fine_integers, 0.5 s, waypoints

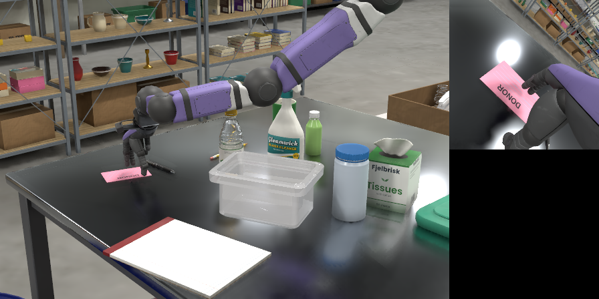R 443 452 38, -6 -3 -100, 98 -18 -5, 79, tips 15 0 122, 24 95 122, 6 94 123, -9 32 78, -18 32 70. Base. Camera -1007 1379 705, 71 -61 -34, -66 -76 -1
44262,45214,3769,-23986,-20073,981,7923,1533,26,12173,2397,9484,12172,639,9415,12312,-914,3162,7844,-1774,3193,6955,0,0,0

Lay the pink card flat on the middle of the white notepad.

48735,45771,4661,-24170,-19810,101,7958,1585,-87,12227,2393,9503,12196,655,9439,12308,-920,3141,7759,-1750,3223,7046,0,0,0
